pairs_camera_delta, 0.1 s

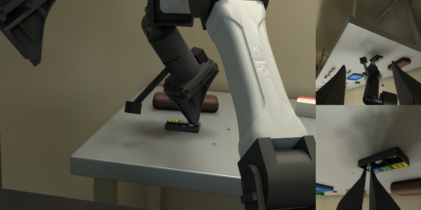R 69 29 1053, 48 68 55, -55 -25 79, 7. L -216 -83 883, 53 73 43, -41 -22 88, 75. Camera 332, 5 -96 -27

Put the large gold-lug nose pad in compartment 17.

R: position x=+0 y=+2 z=+1 grip=+10 | L: rotation rx=+0.0 ry=-0.1 rz=+0.0
